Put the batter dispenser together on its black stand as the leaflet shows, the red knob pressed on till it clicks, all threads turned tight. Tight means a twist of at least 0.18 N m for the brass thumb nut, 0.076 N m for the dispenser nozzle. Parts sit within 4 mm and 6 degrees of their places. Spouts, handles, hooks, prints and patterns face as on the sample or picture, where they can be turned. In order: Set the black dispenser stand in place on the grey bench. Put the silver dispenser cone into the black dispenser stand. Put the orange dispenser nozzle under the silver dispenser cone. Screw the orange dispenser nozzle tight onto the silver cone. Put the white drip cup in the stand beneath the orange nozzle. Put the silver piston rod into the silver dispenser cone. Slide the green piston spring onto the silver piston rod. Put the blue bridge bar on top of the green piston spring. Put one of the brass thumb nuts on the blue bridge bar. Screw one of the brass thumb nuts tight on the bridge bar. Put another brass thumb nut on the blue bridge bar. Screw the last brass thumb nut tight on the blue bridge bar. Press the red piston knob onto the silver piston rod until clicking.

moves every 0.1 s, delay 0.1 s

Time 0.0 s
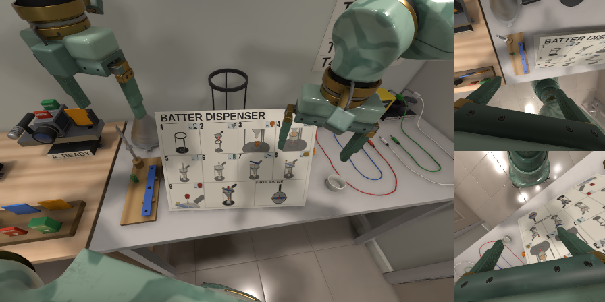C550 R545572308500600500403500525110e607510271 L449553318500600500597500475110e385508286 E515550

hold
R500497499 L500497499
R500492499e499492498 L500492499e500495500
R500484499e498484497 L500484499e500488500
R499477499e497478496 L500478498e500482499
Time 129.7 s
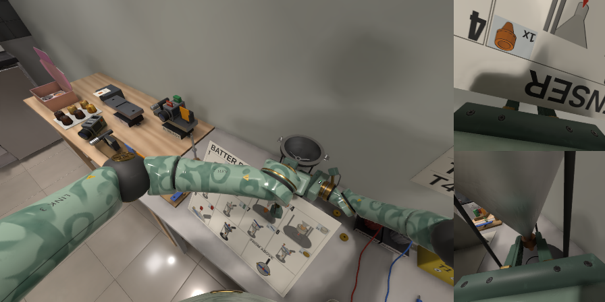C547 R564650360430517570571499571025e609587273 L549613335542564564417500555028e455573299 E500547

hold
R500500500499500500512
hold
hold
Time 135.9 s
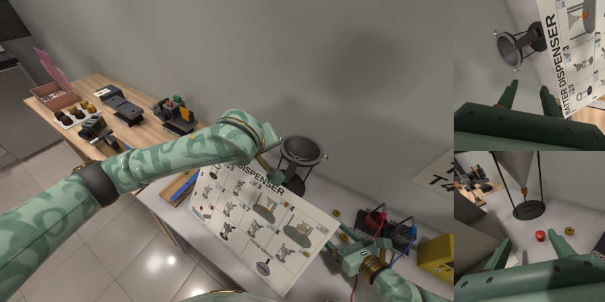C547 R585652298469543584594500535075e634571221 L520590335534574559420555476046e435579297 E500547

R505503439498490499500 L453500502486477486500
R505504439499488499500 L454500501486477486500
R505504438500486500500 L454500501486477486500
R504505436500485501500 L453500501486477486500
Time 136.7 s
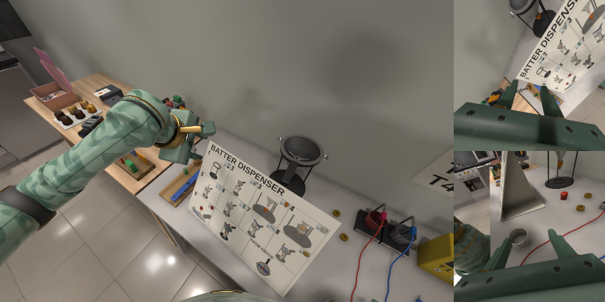C547 R589656247441546566574500567075e638560217 L480589336530581550486556418046e405580285 E500547

R491520490500495501500 L453499502488474490500e469490483
R489522505 L453499501489474490500
R493514507 L454499501489474490500
R497505502 L455500502489474489500
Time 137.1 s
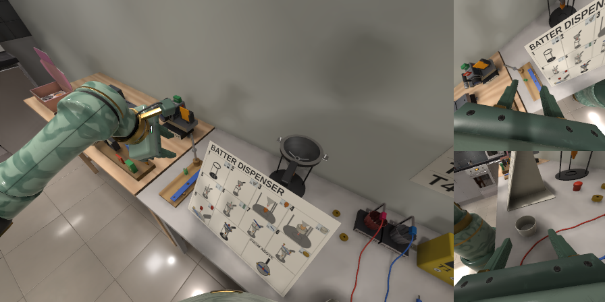C547 R585664246437545564571500570075e634568214 L459589336524585547529540413046e392576276 E500547

L455499502489475490500
R500500500 L454499501489474490500
L454499501489474489500e478487478
L454499501489474489500e480488478
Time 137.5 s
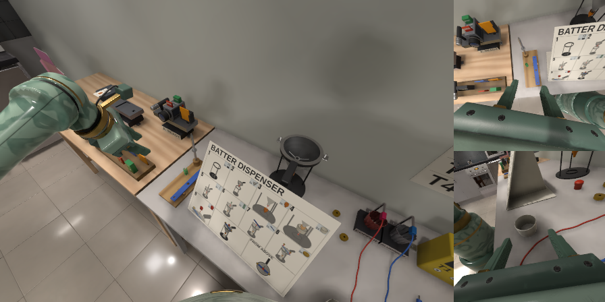C547 R585664246437545563571500570075e634568214 L439588337521588542566519427046e381569267 E500547

L455499501490475490500
L458499501490477491500
L474499500494485494500
L491499500
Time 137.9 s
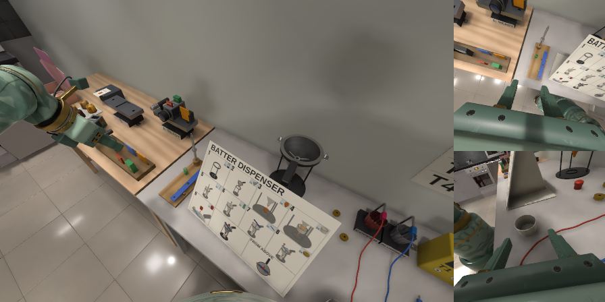C547 R585664246437545563571500570075e634568214 L423588337521590537587500451046e375563259 E500547

hold
hold
hold
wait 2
L501501500
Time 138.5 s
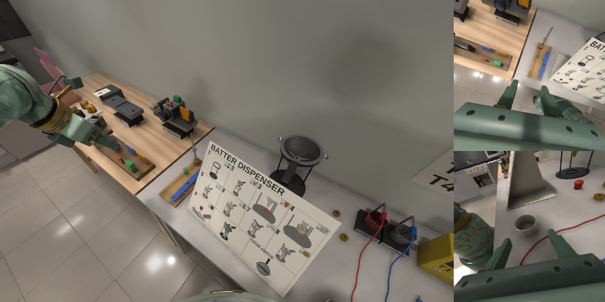C547 R585664246437545563571500570075e634568214 L423588337520590537587500451046e374563259 E500547

hold
hold
hold
R490502506
R481504512
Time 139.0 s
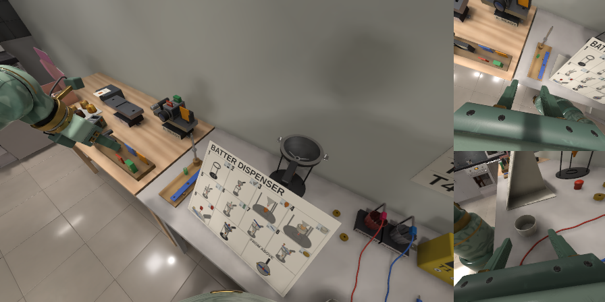C547 R584664246437545563571500570075e634569214 L423588337520590538587500451046e375564259 E500547

R479506516500500499500
R481507517
R486506513
R491505509
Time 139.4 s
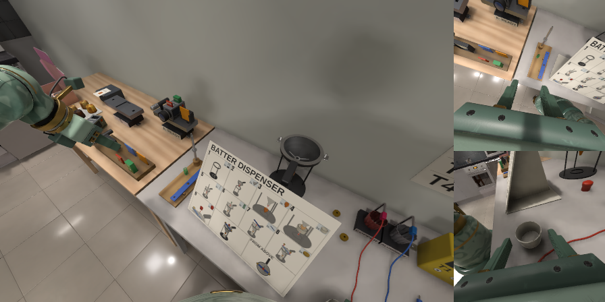C547 R576667253438546564571499570075e632573214 L423588337520590537587500451046e375564259 E500547

R495502505
hold
R500500500
R501500499500500500475
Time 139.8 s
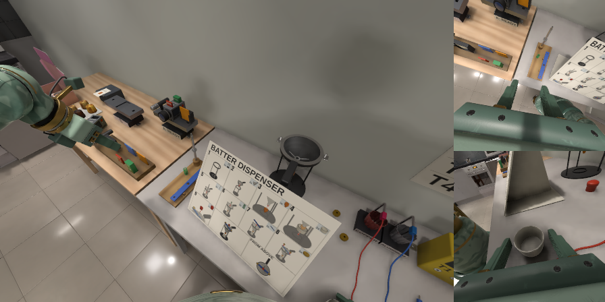C547 R574668255438546563571500570075e632574214 L423588337520590537587500451046e375564259 E500547

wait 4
R500500500500500500496
hold
hold
R501486504501501501500
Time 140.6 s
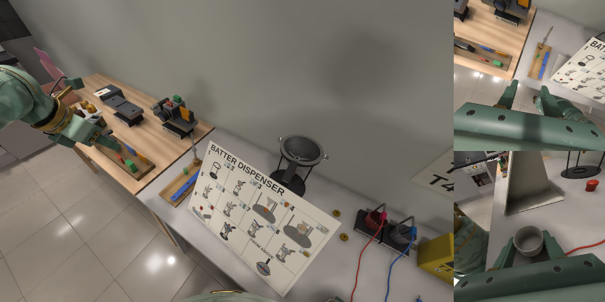C547 R574668255438546563571499570053e632574214 L423588337520590537587500451046e375564259 E500547

R503473511502504502500
R509473528504509503500
R515478545508514505500
R517482554509516505500
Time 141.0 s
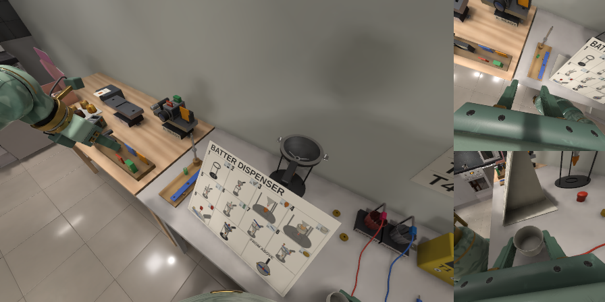C547 R577659264443541571578499563053e634569216 L423588337520590538587500451046e375564259 E500547

R516484556508516505500
R512487556506514504500
R508491556504511503500
R503495557502507501500
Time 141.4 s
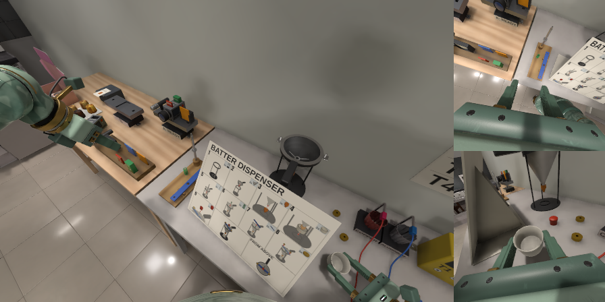C547 R583653288457529586589499545053e632574218 L423588337520590537587500451046e374564259 E500547

R500499557500504500500
R497502556498502499500
R494503556497500499500
R492505554496499498500
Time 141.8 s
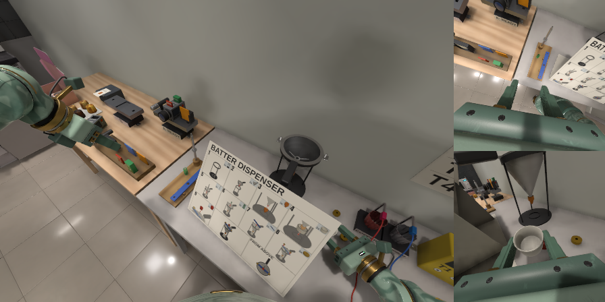C547 R582652313462529588592500540053e628583226 L423588337520590537587500451046e374564259 E500547

R491506553496499498500
R491508544495499498500
R490510537495498497500
R489512531494498497500
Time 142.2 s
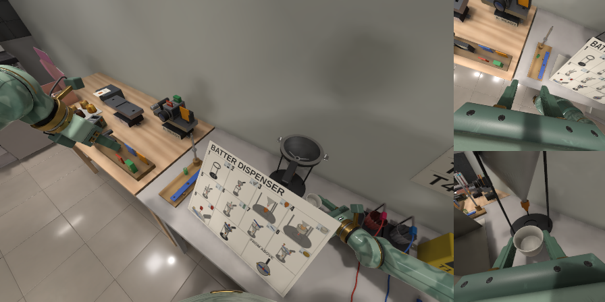C547 R578656334461535585591500542053e623590239 L423588337520590537587500451046e375564259 E500547

R488514527494498497500
R487515525494498497500
R489513522495498498500
R494507513497499499500
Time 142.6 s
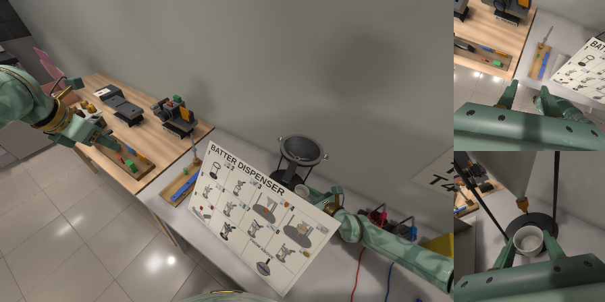C547 R572662347459544580589500545053e617592252 L423588337520590537587500451046e375564259 E500547

R498502504
L500499499
hold
R500500501
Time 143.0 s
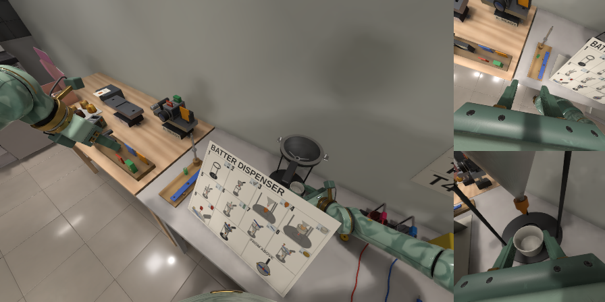C547 R571663349459545579589500546053e616593253 L423588337520590537587500451046e374564259 E500547

R496501508
R492501515
R491501518500499499500
R492502518
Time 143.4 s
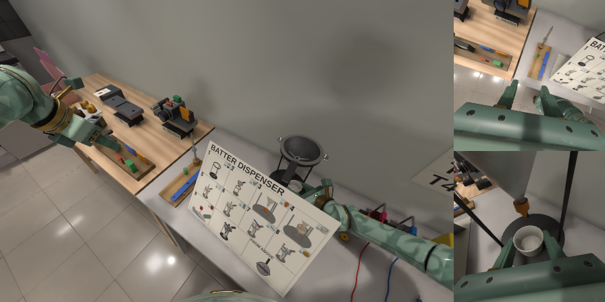C547 R568663353459545579589500546053e613593259 L423588337520590537587500451046e374564259 E500547

R492502516
R493503514
R496504508
R499504503
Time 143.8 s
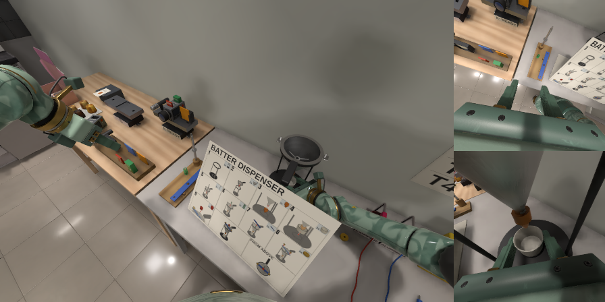C547 R565665360458545579588499547053e609593265 L423588337520590537587500451046e374563259 E500547

R500504501
R500505500500500500513
hold
hold
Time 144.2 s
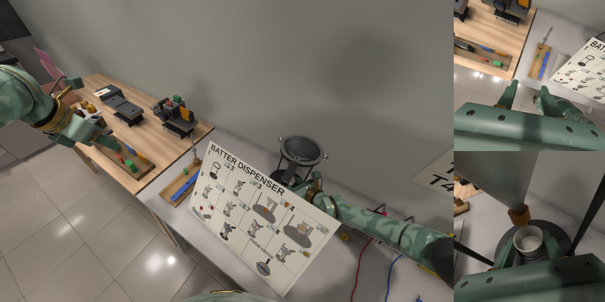C547 R565667360458546579588499547066e608593267 L423588337520590537587500451046e374564259 E500547

hold
hold
hold
R507495487
R514491473
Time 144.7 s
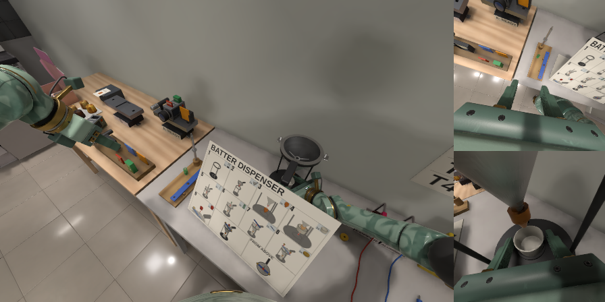C547 R566666358459546579588499547066e610593264 L423588337521590537587500451046e375563259 E500547

R517489468
R516488469
R515488469
R514487469500499500500
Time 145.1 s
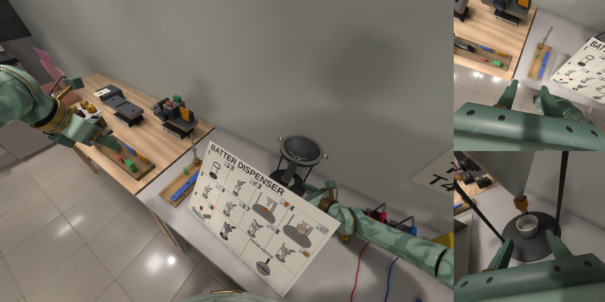C547 R573661345459546579588499547066e620590250 L423588337521590537587500451046e374564259 E500547

R514485471499498500500
R513482473497497498492
R508472478493493495500
R503462483490489491486
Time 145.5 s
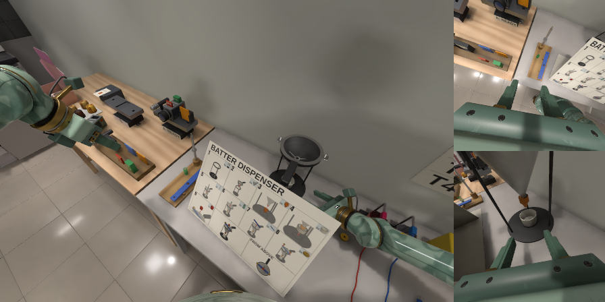C547 R579653333457552574586499552058e628582239 L423588337521590537587500451046e374564259 E500547

R500453488487486488500
R499447491484484486500
R500445493483483485500
R501444491482484485500
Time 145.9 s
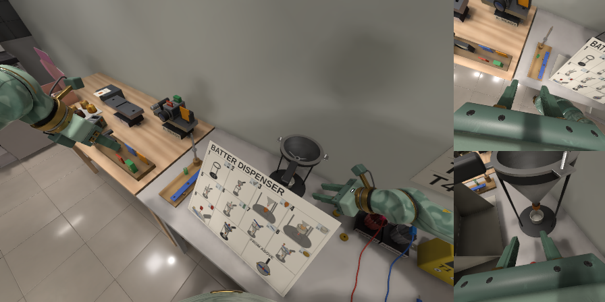C547 R579631329455574550571496570044e637565242 L423588337520590537587500451046e374564259 E500547

R501444490483485484500
R502443490484486483500
R504442491485488482500
R504443492485489481500
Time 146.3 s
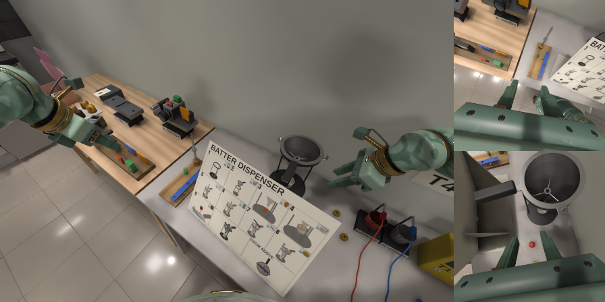C547 R580607325469592523554498584044e637557251 L423588337520590538587500451046e374564259 E500547

R504442493486490480500
R504445493488492481500
R502464495492495488500
R500486499
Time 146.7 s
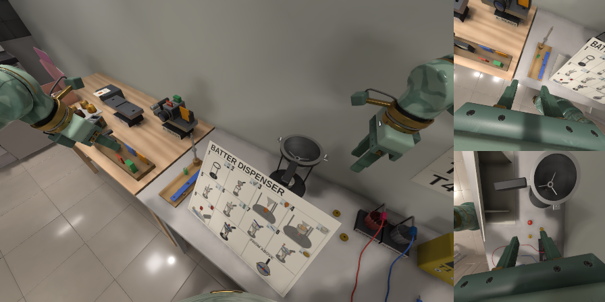C547 R582586322492600505543499590044e633550266 L423588337520590537587500451046e375563259 E500547

hold
hold
hold
hold
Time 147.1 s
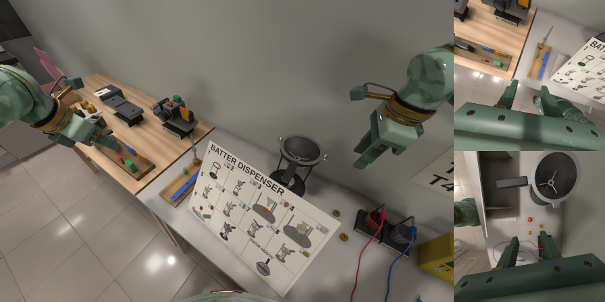C547 R582586322492600504543500590044e632550267 L423588337520590537587500451046e374564259 E500547

hold
R500500500
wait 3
B500500497
B500500490
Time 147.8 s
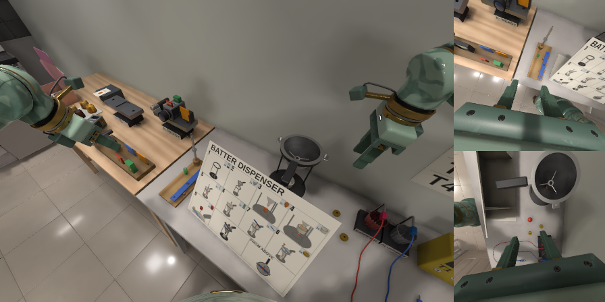C547 R582586322492600504543500590044e632550267 L423588337520590537587500451046e375563260 E500547

B500500479
B500499467
B500499457
B499499447
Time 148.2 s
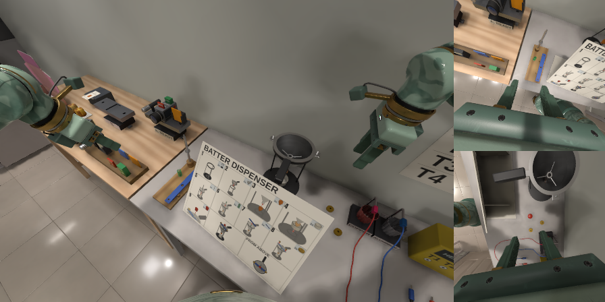C547 R582586322492600504543500590044e633550264 L423588337521590537587500451046e376564262 E500547

B499499439
B500498433
B500498427
B499499424
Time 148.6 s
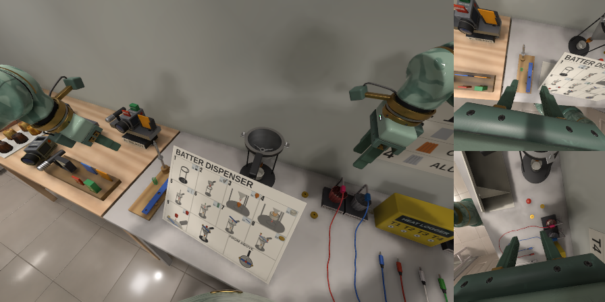C547 R582586322492600504543500590044e634550263 L423588337521590537587500451046e376564263 E500547

B499499422
B500498422
B500498424
B499499427
